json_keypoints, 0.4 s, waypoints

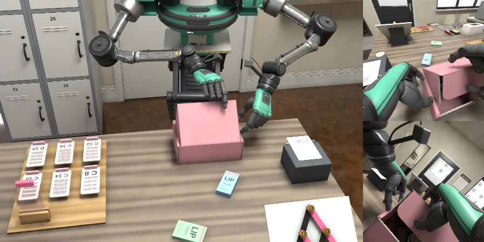R 491 71 157, 56 23 -80, 68 42 60, 36, tips 15 11 124, 15 82 126, 6 43 74, -10 41 66, -21 39 60. L 507 148 91, 9 -58 -81, -99 -14 -1, 32, tips 17 -14 125, 15 -79 126, 6 -44 75, -10 -41 66, -21 -39 60. Base. Camera 1628 -25 937, -80 -2 -60, -3 100 0
{"right": {"points": [423.5, 43.5, 252.3, 471.6, 59.6, 140.1, 509.8, 82.9, 173.7], "thumb": [14.8, 11.5, 124.5], "index": [15.4, 81.7, 125.7], "middle": [6.2, 43.1, 74.4], "ring": [-9.6, 40.7, 65.8], "little": [-21.4, 39.2, 59.6]}, "left": {"points": [496.6, 217.3, 188.7, 481.2, 144.7, 90.9, 532.5, 151.8, 91.3], "thumb": [16.8, -14.4, 124.7], "index": [14.7, -78.7, 125.6], "middle": [5.8, -43.9, 74.8], "ring": [-9.6, -40.5, 65.9], "little": [-21.2, -39.0, 59.8]}, "base": [0.0, 0.0, 0.000]}

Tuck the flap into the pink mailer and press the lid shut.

{"right": {"points": [420.8, 40.4, 214.8, 465.3, 57.2, 101.6, 501.8, 79.3, 131.2], "thumb": [14.8, 15.5, 124.5], "index": [15.4, 81.6, 125.7], "middle": [6.2, 43.1, 74.5], "ring": [-9.6, 40.7, 65.1], "little": [-21.2, 39.2, 59.7]}, "left": {"points": [497.0, 213.8, 180.1, 480.7, 141.6, 82.0, 533.1, 148.8, 82.3], "thumb": [9.6, -14.7, 123.7], "index": [15.7, -80.7, 125.6], "middle": [5.8, -44.0, 74.8], "ring": [-9.7, -39.9, 65.4], "little": [-20.8, -39.0, 59.1]}, "base": [0.0, 0.1, 0.000]}
